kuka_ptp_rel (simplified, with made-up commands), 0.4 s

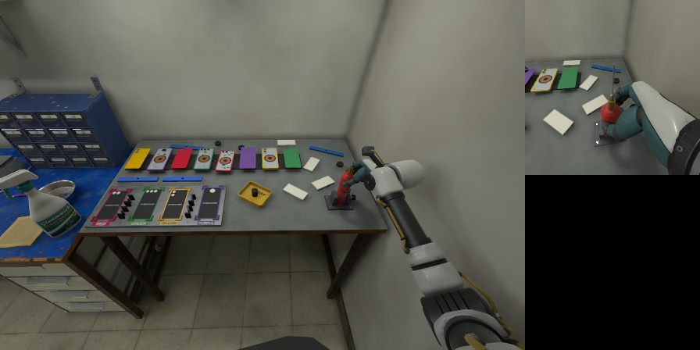R joints 17 38 91 36 -58 50, 568 -437 132, 33 43 -84, 79 -62 0, 34, tips 16 22 124, 24 70 125, 6 72 125, -10 40 62, -21 40 56. Torso joints 375. Base. Head -13 42. Camera 83 -23 682, 71 -16 -69, -22 -98 0

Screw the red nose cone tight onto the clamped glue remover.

PTP_REL {A1 -0.88, A2 -4.34, A3 2.44, A4 -14.28, A5 -2.74, A6 13.48}
GRIP(18.7)
SET_thumb({thumb_x -0.1, thumb_y -1.0, thumb_z 1.1})
SET_index({index_x 0.4, index_y 1.1, index_z 0.9})
SET_middle({middle_x -0.3, middle_y 1.1, middle_z 0.5})
SET_ring({ring_x 0.0, ring_y 0.0, ring_z -2.2})
SET_little({little_x -0.5, little_y 0.2, little_z -2.2})
